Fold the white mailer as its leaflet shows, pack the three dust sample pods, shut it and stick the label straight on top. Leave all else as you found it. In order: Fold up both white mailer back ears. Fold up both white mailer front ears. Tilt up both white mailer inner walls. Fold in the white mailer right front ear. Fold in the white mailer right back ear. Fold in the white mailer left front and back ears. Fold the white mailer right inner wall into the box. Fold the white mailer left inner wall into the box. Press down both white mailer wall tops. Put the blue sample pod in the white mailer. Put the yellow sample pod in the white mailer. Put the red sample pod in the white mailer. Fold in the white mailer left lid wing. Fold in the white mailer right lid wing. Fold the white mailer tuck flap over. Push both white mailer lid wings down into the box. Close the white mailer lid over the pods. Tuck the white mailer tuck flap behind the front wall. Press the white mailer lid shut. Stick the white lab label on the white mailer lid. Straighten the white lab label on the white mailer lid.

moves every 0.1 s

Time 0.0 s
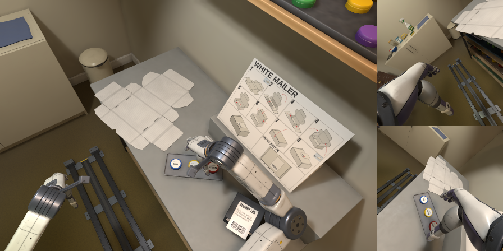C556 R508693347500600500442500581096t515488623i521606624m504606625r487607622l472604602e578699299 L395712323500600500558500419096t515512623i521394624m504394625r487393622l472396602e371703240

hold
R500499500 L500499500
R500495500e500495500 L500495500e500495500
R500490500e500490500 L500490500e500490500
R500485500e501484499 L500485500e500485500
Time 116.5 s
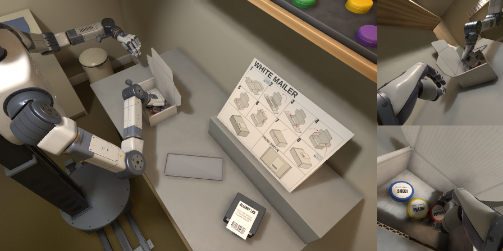C556 R459745444500600500584500555045t516515624i524575625m507574625r490543556l478542551e445707348 L428716513551577461439564546003t515462624i523444625m507444625r490460566l478461559e322691503

Le511521482
Le510517485
hold
hold
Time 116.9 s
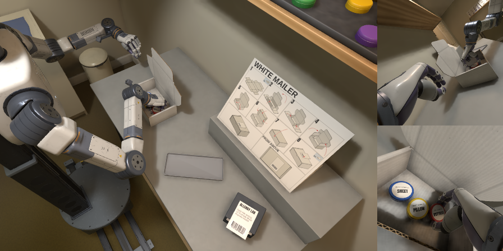C556 R459745444500600500584500555045t516515624i524575625m507574625r490543556l478542551e445707348 L428716513551577461438564546003t515462624i523444625m507444625r490460566l478461559e326698498

hold
Rt500510499i499495499m499496499
Rt500502500i500499500m500499500
Rt500498500i500502500m500502500
Rt500497500i500504500m501504500
Rt500494500i500508500m500509500r500500501l500500501
Rt500492500i500512500m500513500r500498504l500499504
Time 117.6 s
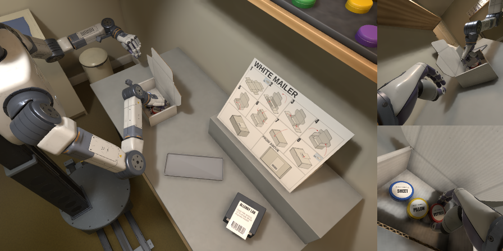C556 R459745444500600500584500555052t516511624i524579625m507578625r490543556l478542551e445707348 L428716513551577461438564546003t515462624i523444625m507444625r490460566l478461559e326697498

Rt499495500i500512500m499512500r500499504l500499503
Rt499499500i499509500m500509500r500498507l501498505
R500501500i500501500m500506500l500499503 L506501500499501499500
R500502500t500501500i500497500m500503500r500500504l500500503 L525502500496506495500
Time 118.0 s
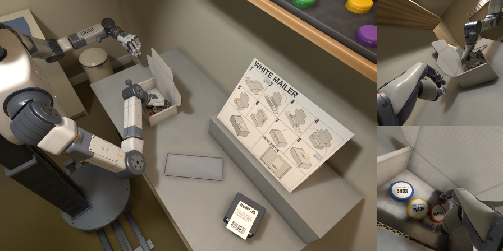C556 R459745444500600500584500555068t515507625i524591625m506590625r490540563l478540556e445707348 L429716513551576461439565546003t515462624i523444625m507444625r490460566l478461559e326697498

R501504500i500496500r500500502l500500502 L544504497493510492500
R501505500i500498500m500502501r500500503l501499503 L554505491491513491500
R501507500t500506500i500498500m500498500r500499501l501499502 L550504483493511493500
R500508499500500500500t501513499i500496500m500495500r500500498l501500499 L538502472496507495500
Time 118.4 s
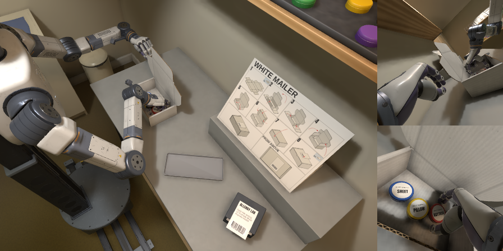C556 R459745445500600500584500555067t515506624i524586625m506590625r490540566l479539559e445707348 L446717510553566446453575546003t515462624i523444625m507444625r490460566l478461559e352694497

R500509499t501517499i499494500m500493500 L524501468
Rt501516499r500500497l501500497 L512501477
Rt501511500i500495500m500495500r500500497l501500497 L505501491500500500500
Rt501506500i500498500
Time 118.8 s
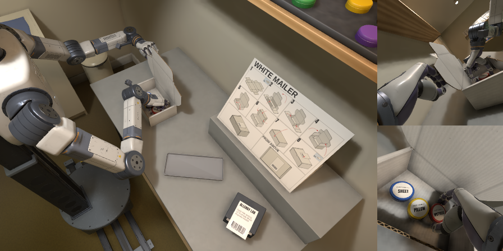C556 R459745445500600501584499555058t514511624i523584625m506584625r490540562l479539556e445707348 L452717501553564445456576547003t515462624i523444625m507444625r490460566l478461559e355697494

Rt501502500i500499500m500499500r500500497l500500498
Rt501501500i500501500m500501500r500501498l500501498
Rt501500501m500501501l500501499
Rm500502501r499501501l500501501 L501501502
Rt501499501l500500502
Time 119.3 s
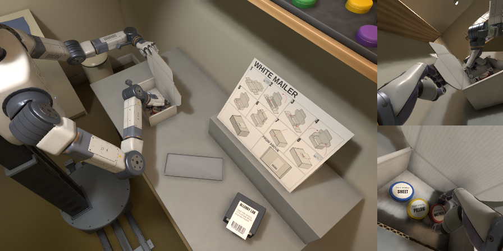C556 R459745445500600501584500555058t514510624i523584625m506583625r490541560l479540554e445707348 L452717501553564444456577547003t515462624i523444625m507444625r490460566l478461559e356696494

Ri500502500r500500503l500499502
Rl500499502
Rr500500502l500499502 L501501501
Rt501498500r500500502
Rm500503501
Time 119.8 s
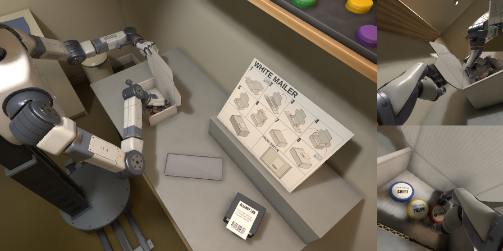C556 R459745445500600501584500555059t514510624i523586625m506583625r490541563l478539557e445707348 L452717501553564444456577547003t515462624i523444625m507444625r490460566l478461559e356696494

Rl501500501 L495501497500499500500
L487501493500497500500
Rr500500501 L480501488500494501500
L479500485500491501500e453521491
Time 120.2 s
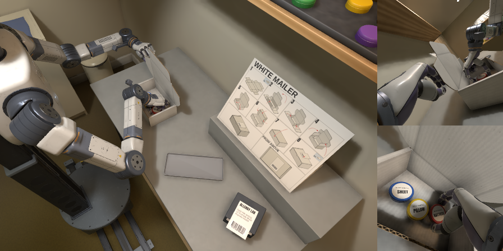C556 R459745445500600501584500555060t514509624i523586625m506583625r490541564l479539558e445707348 L447717498555565447453576545003t515462624i523444625m507444625r490460566l478461559e348701492

L482500481499488500500e450521487
L486500479499485499500i501499501
L490501477499482500500
L493500476500480500500
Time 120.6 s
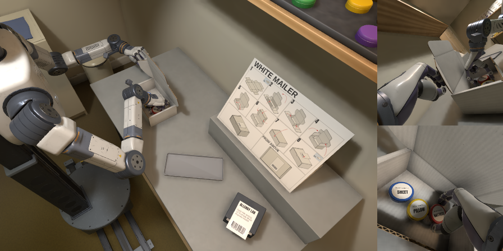C556 R459745445500600501584500555060t514509624i523586625m506583625r490541565l479539558e445707348 L442717491565565460445576534002t515463624i523448624m507444625r490460566l478461559e330708486

Rt501499500 L497501475500478500500i501495502
L501501476500478499500
L505501476500478500500i501494502
L508501478500478500500
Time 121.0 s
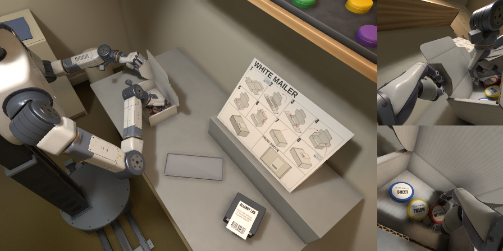C556 R459745445500600501584499555060t514509624i523586625m506583625r490541565l479539558e445707348 L443717483573565480437576517003t515463624i523446625m507444625r490460566l478461559e317713476

L506500489500488500500i502494501e489501494
L500500502500502499500e499497505
L492500511500510501500
L485501509501510503500
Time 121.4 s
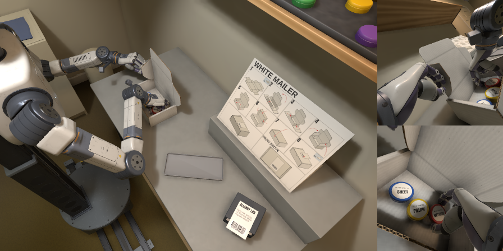C556 R459745445500600501584500555060t514509624i523586625m506583625r490541565l479539558e445707348 L441717483573565480437576517005t515463624i525442626m507444625r490460566l479461559e315712477

L479501503501507505500
L475501500502504506500
L472501499502502508500i500500501
L472501498503501508500i499501500
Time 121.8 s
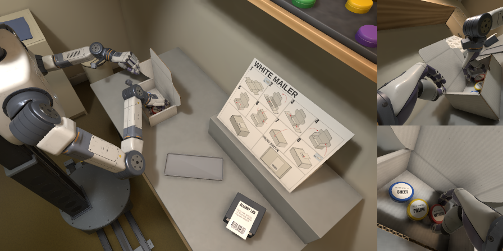C556 R459745445500600501584499555060t514509624i523586625m506583625r490541565l479539558e445707348 L431717483566572478432570522005t515463624i525440627m507444625r490460566l479461559e307708481

R500502498 L480501499502501506500i499503499
R500492498 L490501499i499503499
R500481499l500500501
R501473501t500498500r500499501
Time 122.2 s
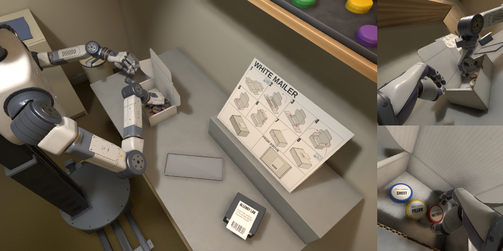C556 R459741444500600500584500555062t515508624i523586625m506586626r490541565l479539559e446707348 L427717483563574478429567524004t515463624i524444626m507444625r490460566l479461559e301704483

R500471500l500500501e509492506
R499472500t500499500l500500501
R499479500
hold
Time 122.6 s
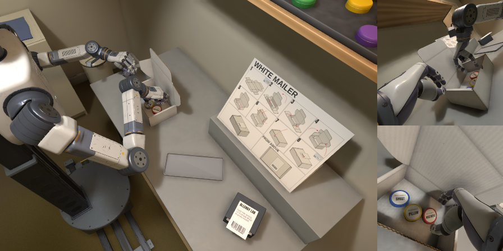C556 R459731444500600500584500555064t515507624i523586625m506586626r490540566l479539560e448705350 L427717483563574478430567524004t515463624i524444626m507444625r490460566l479461559e301704483

hold
R500500500
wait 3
L499500500
hold
hold
